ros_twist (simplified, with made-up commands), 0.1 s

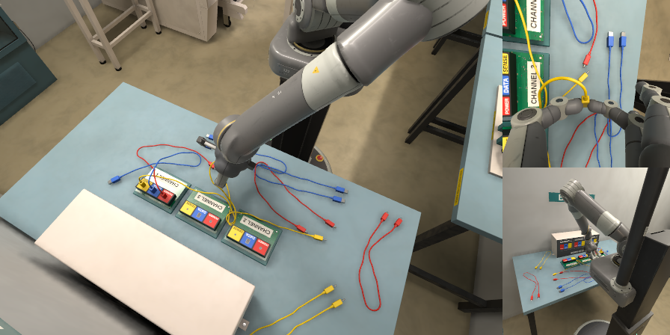R 429 -93 97, -21 -23 -95, -98 3 21, 6, tips 0 -17 158, 30 94 176, 0 12 160, -30 94 176. Base. Camera 778 136 839, -44 -20 -87, -43 90 1

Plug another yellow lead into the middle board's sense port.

twist: {linear: {x: 0.098, y: -0.137, z: 0.023}, angular: {x: -0.72, y: -0.08, z: 0.05}}
gripper: {position: 0.000}
thumb: {thumb_x: 0.000, thumb_y: 0.000, thumb_z: 0.000}
index: {index_x: 0.000, index_y: 0.000, index_z: 0.000}
middle: {middle_x: 0.000, middle_y: 0.000, middle_z: 0.000}
ring: {ring_x: 0.000, ring_y: 0.000, ring_z: 0.000}
cmd_vel: {linear: {x: 0.000, y: 0.000}, angular: {z: 0.00}}
